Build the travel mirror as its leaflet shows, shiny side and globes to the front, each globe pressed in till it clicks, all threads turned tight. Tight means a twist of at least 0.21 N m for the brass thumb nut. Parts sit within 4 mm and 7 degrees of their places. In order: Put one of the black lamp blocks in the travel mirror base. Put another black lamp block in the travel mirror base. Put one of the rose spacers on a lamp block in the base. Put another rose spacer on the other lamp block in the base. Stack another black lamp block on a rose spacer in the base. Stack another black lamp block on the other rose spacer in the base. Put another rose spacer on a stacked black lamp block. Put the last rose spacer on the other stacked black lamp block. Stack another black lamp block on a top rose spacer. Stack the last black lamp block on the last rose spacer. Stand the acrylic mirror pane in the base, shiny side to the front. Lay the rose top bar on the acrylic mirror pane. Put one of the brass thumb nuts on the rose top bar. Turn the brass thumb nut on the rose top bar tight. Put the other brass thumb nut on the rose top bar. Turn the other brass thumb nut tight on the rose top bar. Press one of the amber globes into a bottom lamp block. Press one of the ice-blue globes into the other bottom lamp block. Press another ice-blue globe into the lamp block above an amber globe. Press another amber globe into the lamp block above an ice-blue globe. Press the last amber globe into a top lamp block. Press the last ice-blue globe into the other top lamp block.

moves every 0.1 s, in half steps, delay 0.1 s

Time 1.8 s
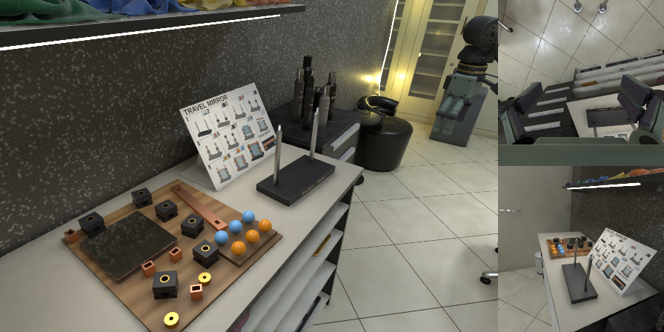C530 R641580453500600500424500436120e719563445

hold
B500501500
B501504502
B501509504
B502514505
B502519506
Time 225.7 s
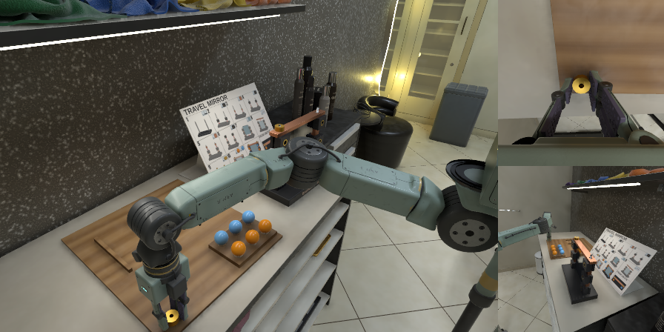C530 R460641352499600501564500577027e531584407

R514412512500492500500
R528402522500486500500
R538396533500478500500
R544400546501472498500
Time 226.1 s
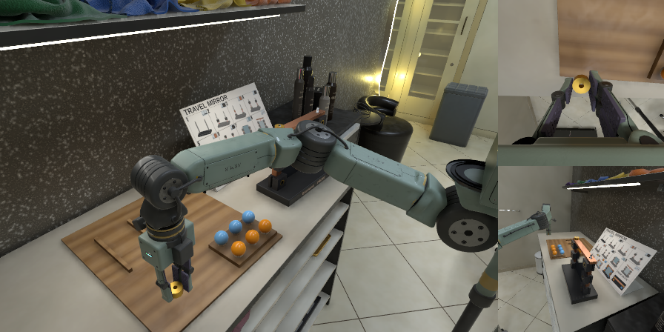C530 R465622355499600501557500582027e535575410

R546406557501468498500
R546420573499464497500
R543434584499460497500
R542444595501458498500e545490564
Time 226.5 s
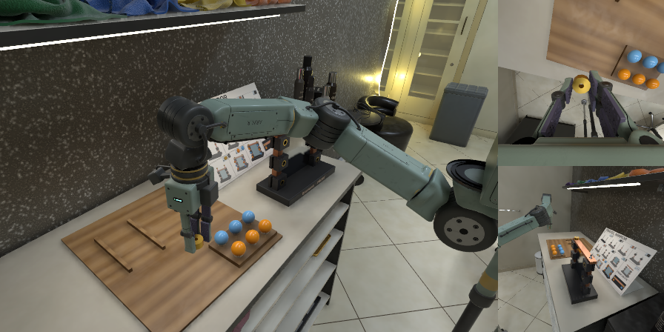C530 R475602369499600500534500594027e543566420

R543450597501456498500
R544458600501456498500
R546462605501456498500
R545466602501456498500
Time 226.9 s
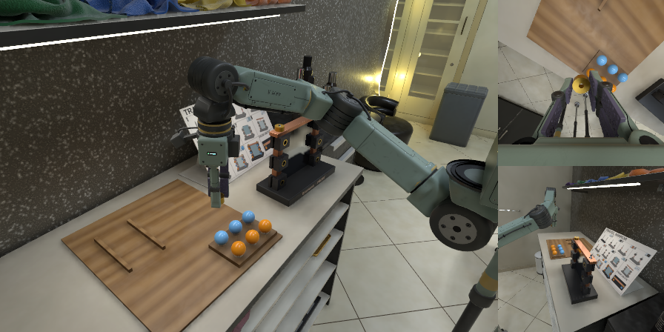C530 R484592390499600500502500600027e554563434

R545472598500456500500
R545476596500458500500
R546478594501460498500
R547480592501460498500e555504540
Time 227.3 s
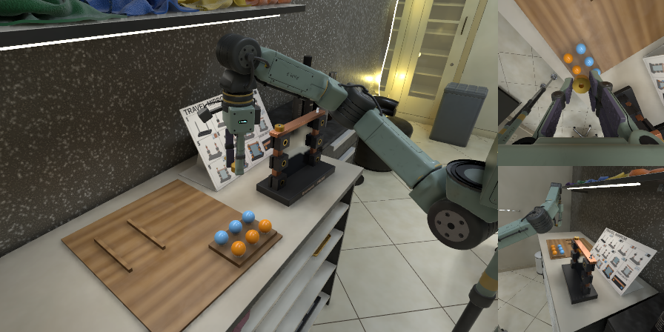C530 R495586412498600500470500595027e567564447

R549482593500458500500e566492535
R549484591500458500500e570484530
R551486592503458499500e569484526
R550488589503460499500e567488521
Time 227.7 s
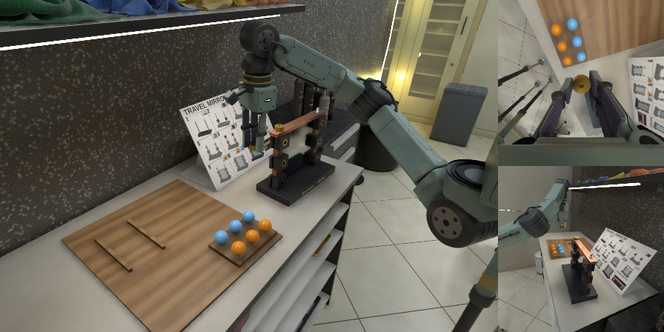C530 R505582432499600499442500581027e581563455

R553488588500460500500e566490518
R553490586500458500500e568490514
R555490587502458501500e565490511
R557492583503460499500e559494509
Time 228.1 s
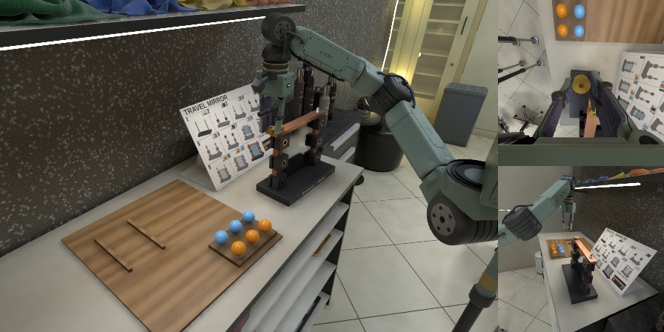C530 R517580452498600500419499559027e596561459

R558494582501458498500e556494505
R558494582501458498500e555492503
R558494580502458501500e551494501
R560496576502458501500e549496501
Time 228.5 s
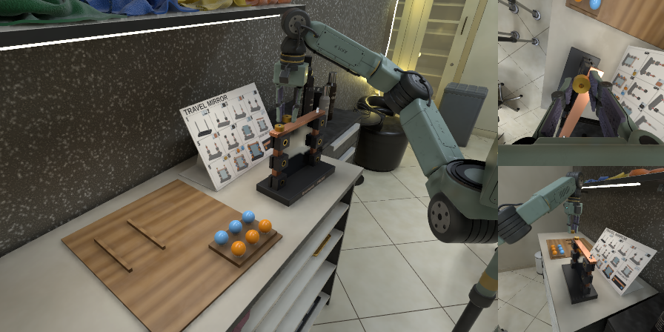C530 R530578470499600500405499532027e608560461

R561498574501458498500e544496498
R561498574501458498500e540494497
R562500575502458501500e538496498
R560502570502460501500e536500497
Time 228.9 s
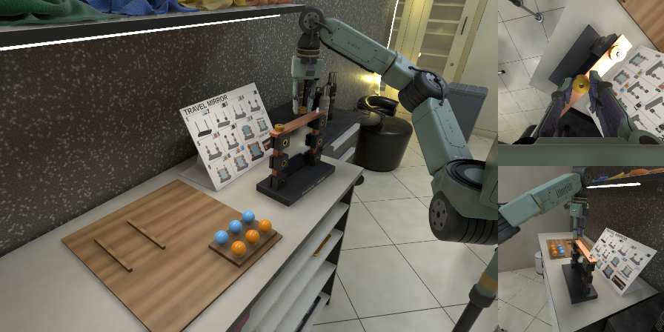C530 R543578486499600499400499500027e618559460

R561502568501458498500e528498496
R560504565501458498500e525500497
R560506565502460501500e524502499
R550510568502462501500e512506503
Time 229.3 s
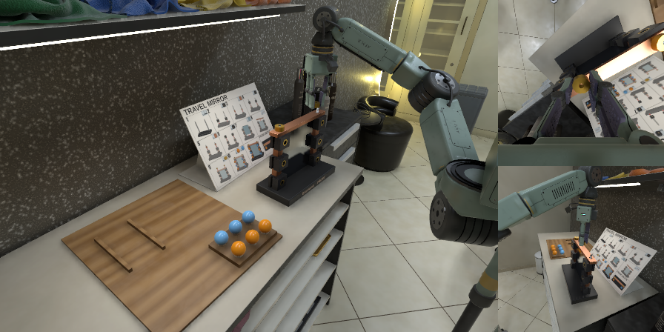C530 R557579501499600499405499469027e625559460

R531514562501468498500e491510505
R508516549501480498500
R489512532503490499500
R486504514
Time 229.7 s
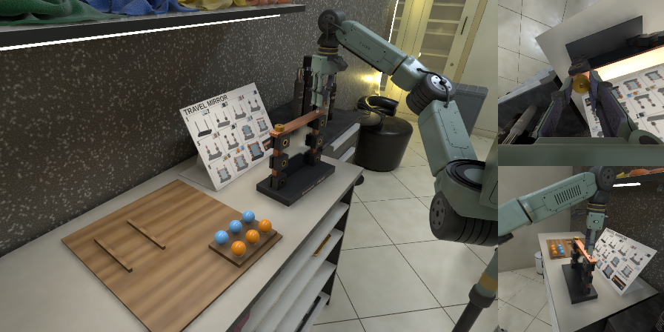C530 R562581513499600499413499452027e625561461

R492500503
hold
hold
R500500500
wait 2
R500508500
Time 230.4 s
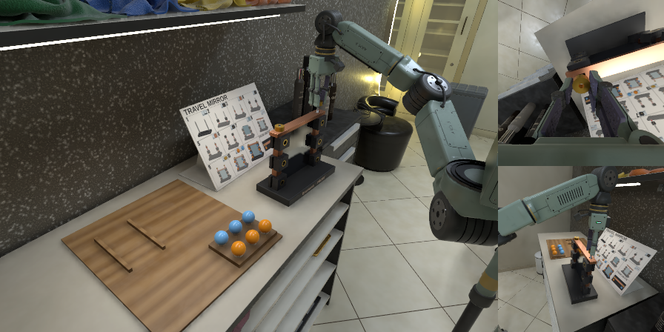C530 R561582515500600500413500451027e622561461

R501518498498502499500
R501520498
R500516500
R500514500
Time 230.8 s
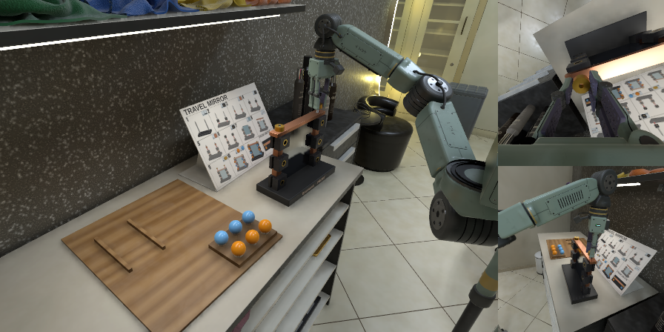C530 R561585514500600499413500451027e623562462

R500514500
R500508500
hold
hold
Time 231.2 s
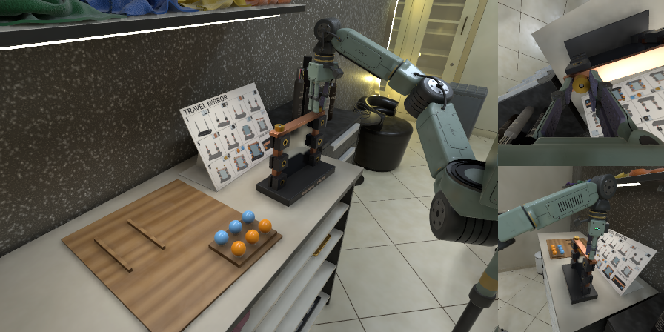C530 R561587514500600499413500452027e624564463

R500502500500546500500
R500502500500592500500
R500502500500608500500
R500502500500608500500
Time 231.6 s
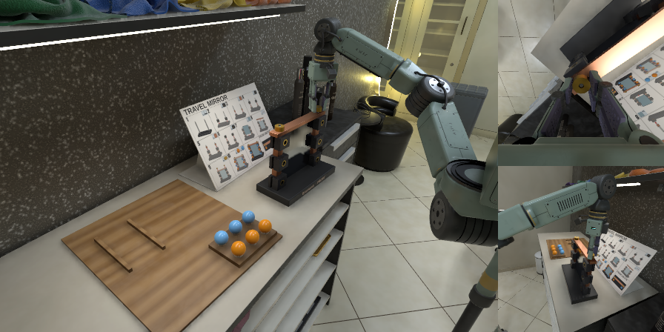C530 R561587514500600500400500494027e625563462

R500502500500608500500
R500502500501608498500
R498502499501608498500
R499502502500608500500
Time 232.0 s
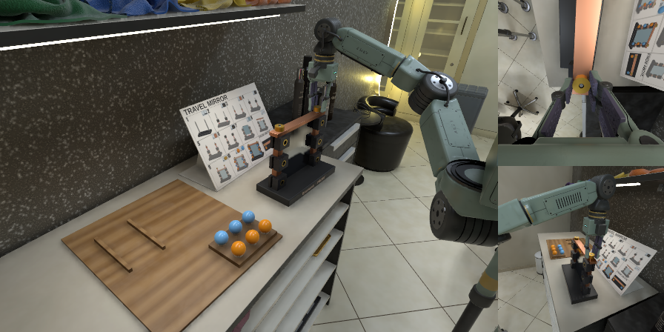C530 R561587514500600500428500569027e625560461

R499502502500608500500e498480488
R499502502500608500500
R499502502501610498500
R499502502501608498500e498498499
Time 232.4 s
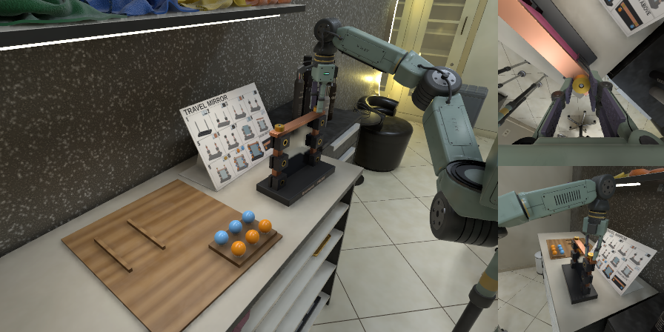C530 R561587514500600500501500600027e625556458

R499502502500612500500
R499502502500608500500e498498499
R499502502501610498500e498506504
R499502502501610498500
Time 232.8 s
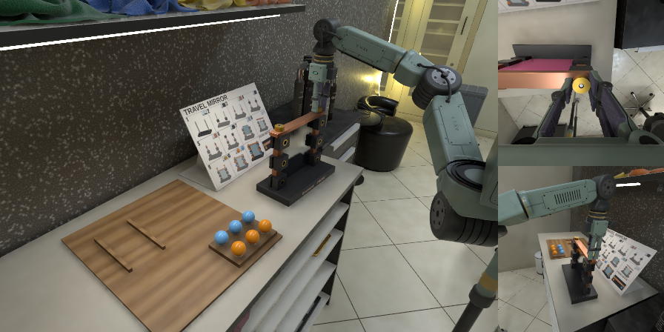C530 R561587514500600500575500566027e625555458

R501502503500610500500
R501502503500608500500e499504502
R501502503501610498500
R502502501501608498500
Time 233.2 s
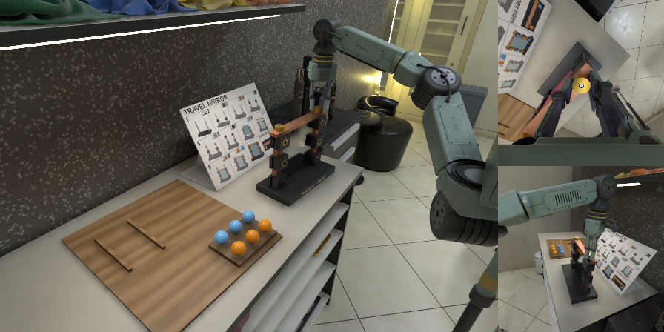C530 R561587514500600500600500491027e625555458

R502502501499610497500e499504502
R502502501499610497500
R502502501499610497500e499504502
R502502501499608497500e498506504
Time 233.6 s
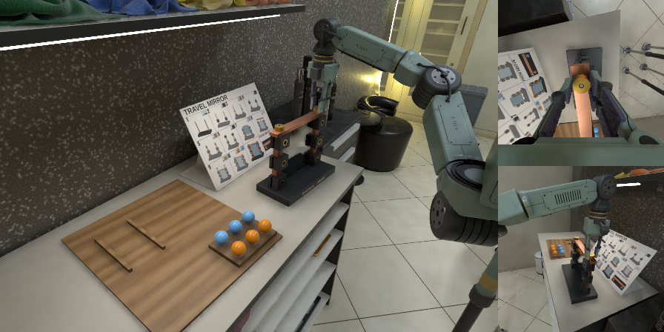C530 R561587515500600500560500420027e625555458

R502502501498610499500
R502502501498612499500
R500502500498608499500
R502502501498594499500
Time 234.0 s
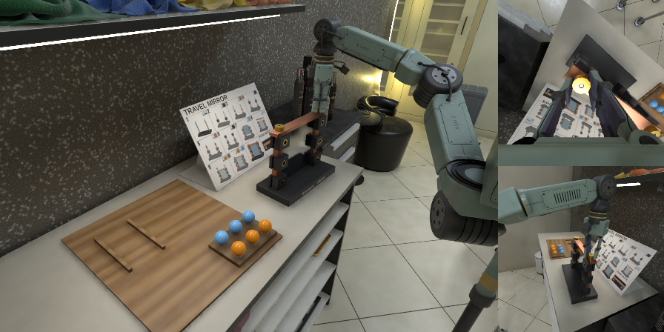C530 R561587515500600500481499402027e625554457

R502502501498552499500
Re498506504
R500502500500502500500
hold
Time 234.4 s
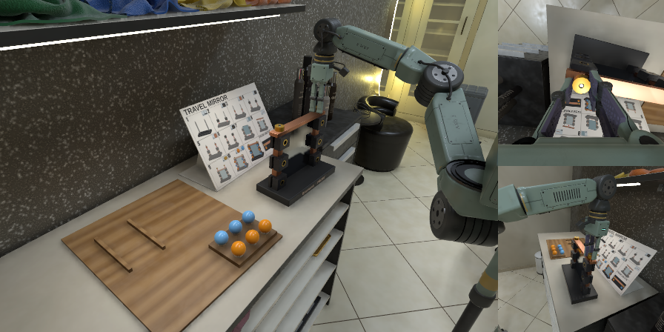C530 R561587515500600499450499414027e624552456

hold
R500502500500500500511
hold
hold
R500500500
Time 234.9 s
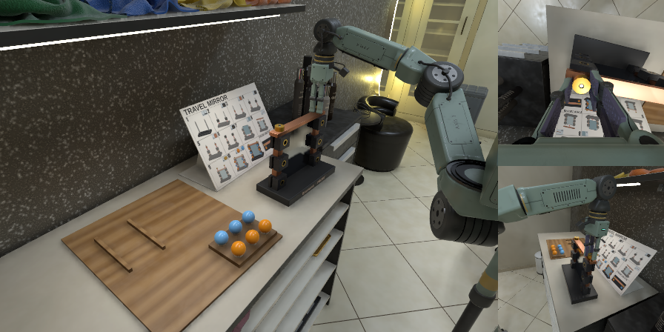C530 R561588515500600499449499414032e625553456

R500500500500492500500
R500500500500454500500
R500500500500412500500
R499498502500396500500
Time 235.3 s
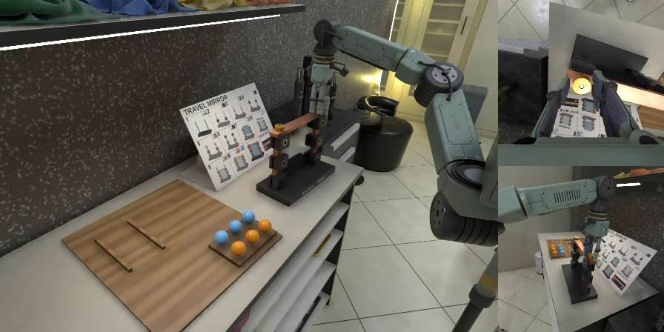C530 R561588515500600499463499407038e625553457

R499498502500392500500
R498500499500392500500
R498500499500392500500
R500500500500390500500
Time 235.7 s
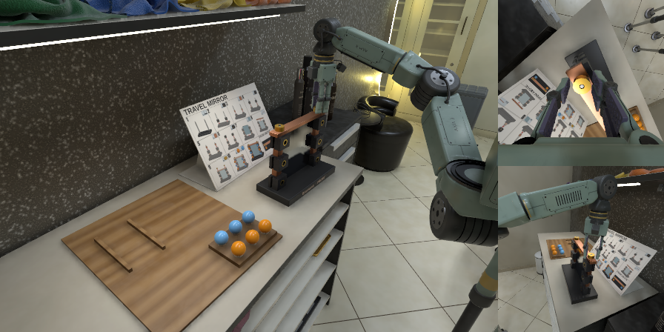C530 R561588515500600499541499409038e625557459

R500500500500392500500
R498500499500394500500
R500500500500392500500
R500500500500390500500
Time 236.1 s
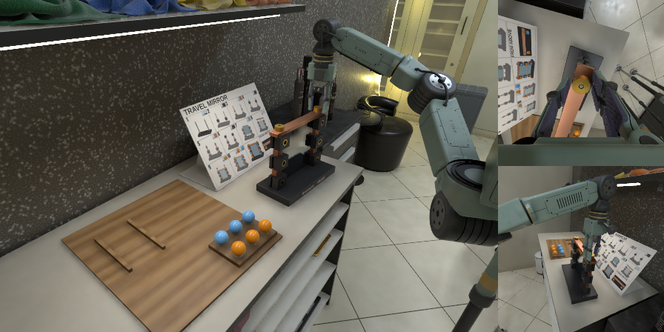C530 R561587515501600500595499468038e624560461

R500500500500392500500
R501500498498390499500
R500498500500392500500
R500500500499392502500
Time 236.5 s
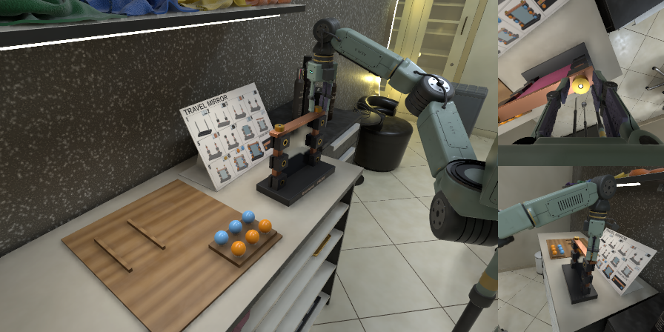C530 R561587515501600500588499548038e624562462

R500500500500390500500
R500500500500392500500
R500498500500394500500
R500500500500390500500
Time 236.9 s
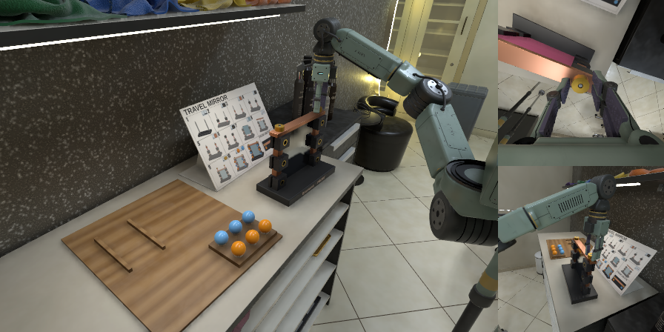C530 R561587515500600501525499597038e624565463

R500500500500392500500
R501500498500392500500e502502501
R501500498498392499500
R500498500498390499500e496498498
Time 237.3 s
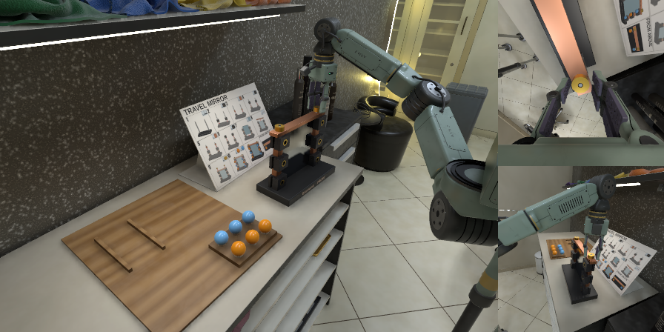C530 R561587514500600501446499584038e624566464

R500498500499390502500
R500498500499392502500e501496498
R502500501500392500500
R500500500500390500500e499496497
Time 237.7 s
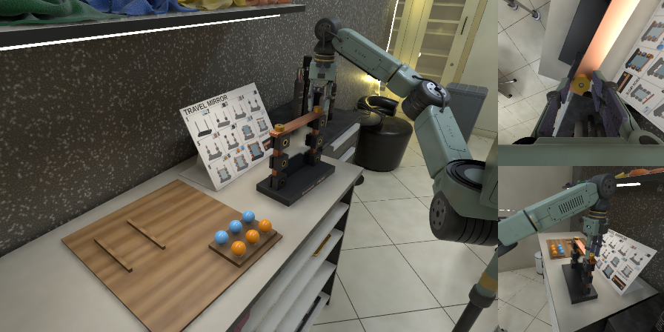C530 R561587514499600499402500517038e624566464

R500500500500400500500
R500498500500438500500
hold
hold
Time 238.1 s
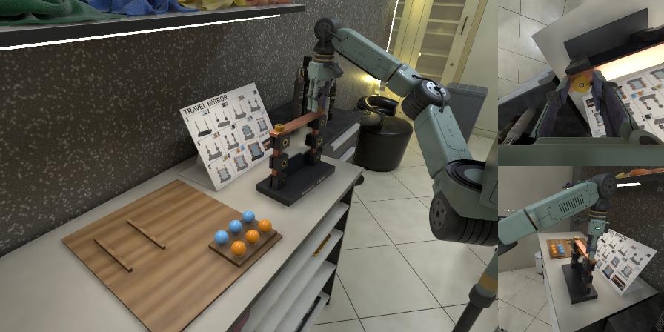C530 R561587514500600499413500451038e623566464

hold
R499500502500500500474
hold
R500500500
hold
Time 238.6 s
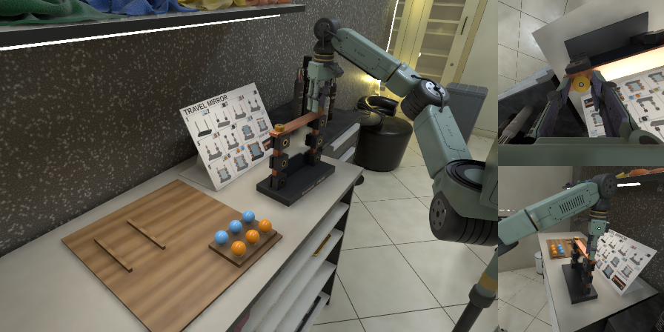C530 R561587515500600499413500450033e623566464

hold
hold
hold
hold
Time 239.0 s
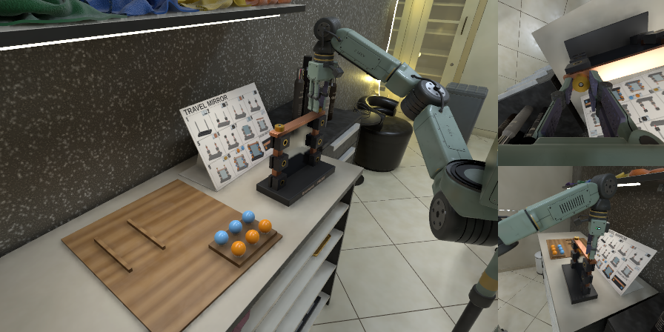C530 R561587515500600499413500450027e623566464

R503500499500526500500
R501502498500570500500
R501502498500598500500
R501502498501606498500
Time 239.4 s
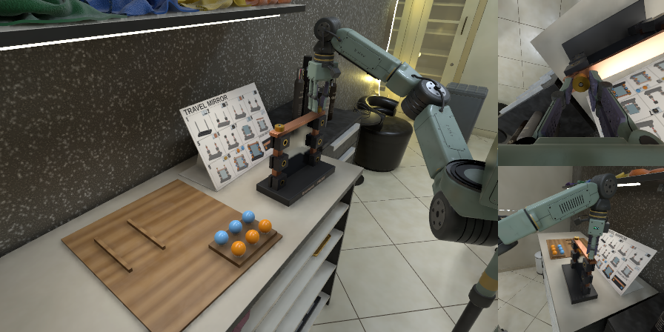C530 R561587515500600499404500473027e624565463

R501502498501612498500
R501502498501612498500
R501502498501612498500
R499502497501612498500e504480491
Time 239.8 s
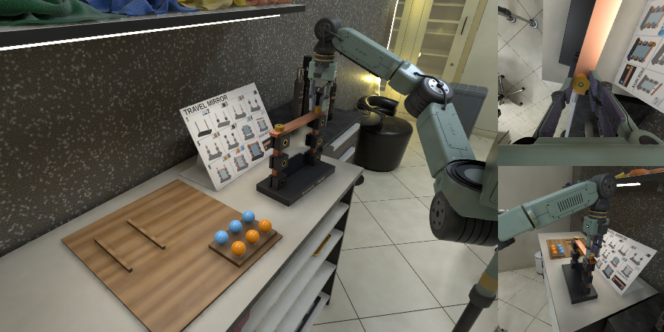C530 R561587515499600500414500551027e625563462

R498502499500612500500
R498502499500610500500
R498502499499610497500
R498502499498610499500
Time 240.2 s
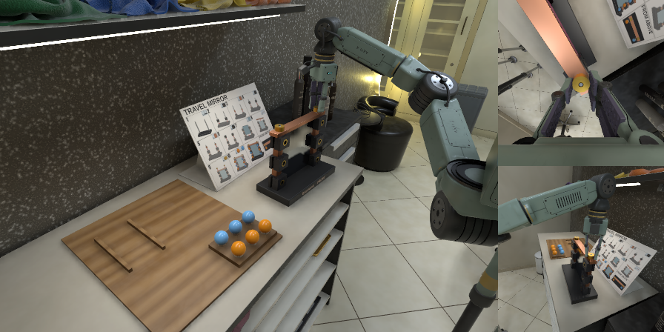C530 R561587514500600500480499598027e625560460

R498502499500608500500
R497502501500610500500
R497502501500610500500
R497502501500612500500
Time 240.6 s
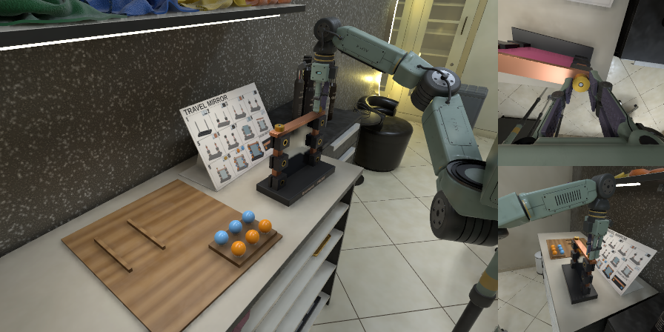C530 R561587514500600500558500581027e625556459

R499502502500608500500e496500500
R499502502501610498500
R499502502501610498500e497504503
R499502502500610500500
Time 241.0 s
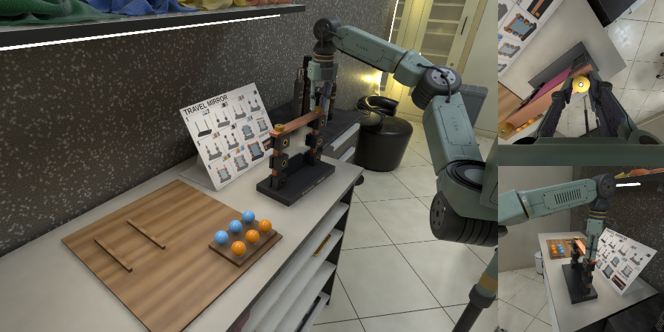C530 R561587514501600500599499512027e624555458

R499502502500610500500
R499502502499610497500e495504502
R501502503499610497500
R501502503500610500500e499500502
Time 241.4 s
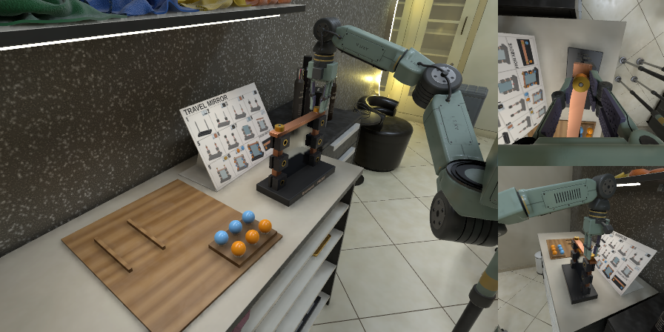C530 R561587514500600500576499435027e624555458

R501502503500610500500e500508504
R501502503499610497500
R502502501499610497500
R502502501500608500500
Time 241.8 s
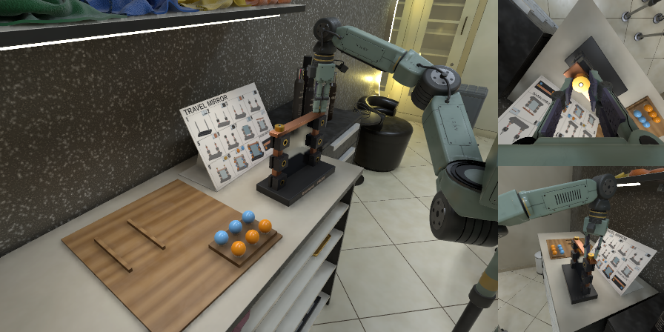C530 R561587514500600499503499400027e624555458

R503502503500576500500
R501502503498532499500
hold
hold
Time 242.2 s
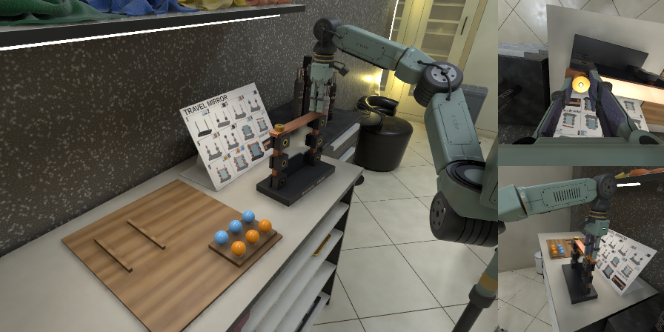C530 R561587514500600499449499414027e624553456

R501502503500500500511
hold
hold
R502500501
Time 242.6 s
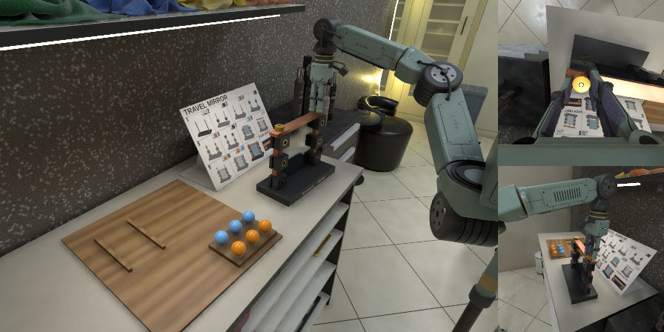C530 R561587515500600499449499414032e624553456

R501498498500492500500
R500500500500454500500
R500500500500412500500
R500500500500396500500
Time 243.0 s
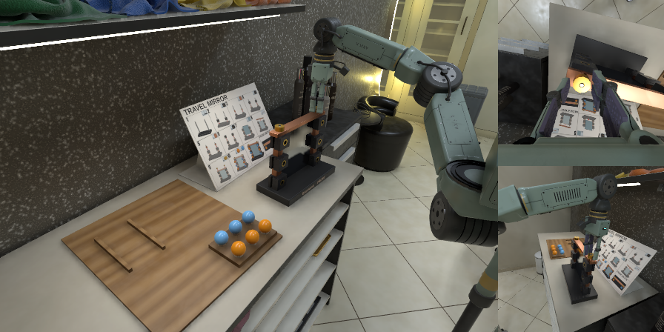C530 R561587515500600499463499407038e624553457

R500500500500394500500
R498500499500390500500
R500500500500392500500
R500500500500392500500
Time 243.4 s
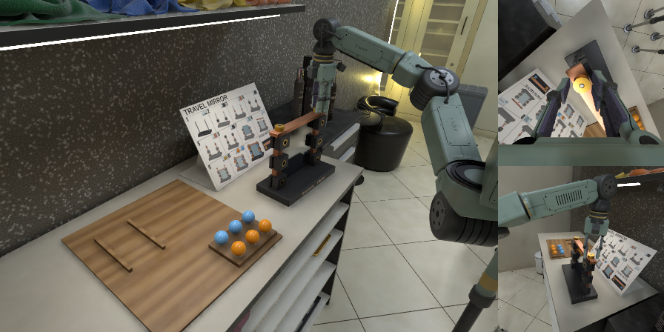C530 R561587515501600499541499409038e624556459

R499500502499390502500
R498500499500394500500
R500502500500392500500
R500500500500390500500
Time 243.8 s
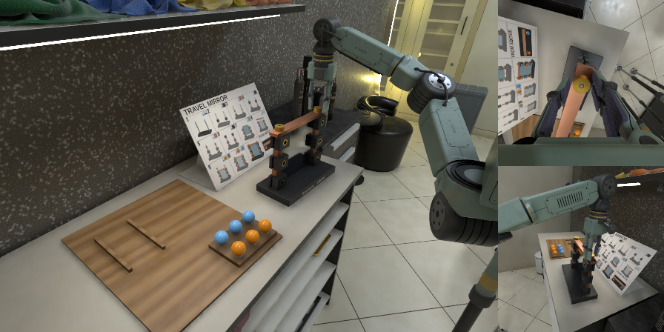C530 R561587515501600500594499467038e624560460

R500500500500392500500
R501500498500390500500
R500500500500390500500
R500500500500392500500
